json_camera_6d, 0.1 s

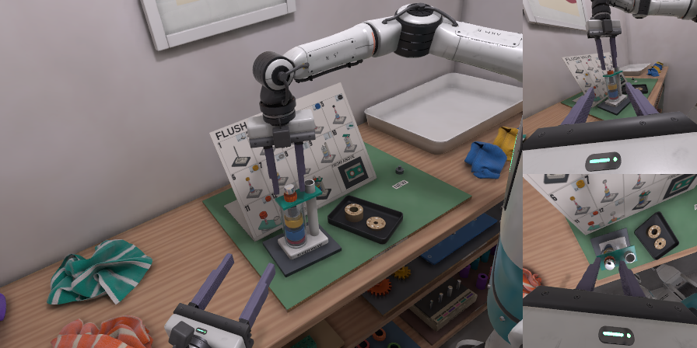R 60 26 808, 15 82 55, 99 -12 -9, 45. L -24 171 673, 41 -55 72, 90 11 -42, 75. Base. Camera 682, -15 -82 -55
{"right": {"position": [0.060, 0.026, 0.808], "rotation": [0.005, -0.555, 0.832, 0.988, -0.123, -0.088], "gripper": 0.045}, "left": {"position": [-0.024, 0.171, 0.673], "rotation": [-0.152, -0.824, -0.546, 0.899, 0.114, -0.422], "gripper": 0.075}, "base": [0.000, 0.000, 0.000]}

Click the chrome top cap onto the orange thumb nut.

{"right": {"position": [0.058, 0.014, 0.801], "rotation": [0.004, -0.553, 0.833, 0.988, -0.124, -0.087], "gripper": 0.080}, "left": {"position": [-0.024, 0.171, 0.673], "rotation": [-0.152, -0.824, -0.546, 0.899, 0.114, -0.422], "gripper": 0.075}, "base": [0.000, 0.000, 0.000]}
